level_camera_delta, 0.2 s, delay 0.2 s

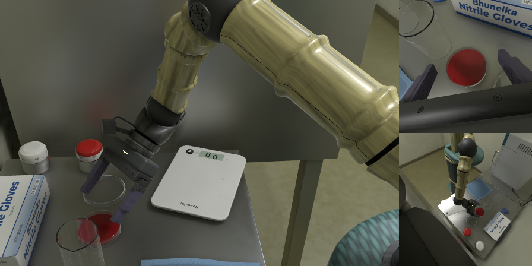R -191 583 591, -56 64 -53, -68 0 73, 100. Camera 647, 0 58 82, 100 0 0

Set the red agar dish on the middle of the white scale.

R499505496500500500497
